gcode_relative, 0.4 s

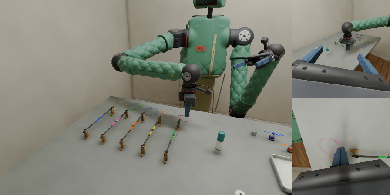R 770 -123 858, 0 0 -100, 100 9 0, 1. L 627 136 1073, 62 -76 -21, -77 -54 -34, 110. Camera 1505 -152 1304, -87 -21 -44, -22 97 -2

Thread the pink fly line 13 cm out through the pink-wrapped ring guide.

T1 G91 G1 X-0.5 Y-0.5 Z10.1 A0.1 B-0.1 C0.0 S4.1
T2 G91 G1 X0.0 Y-0.1 Z0.0
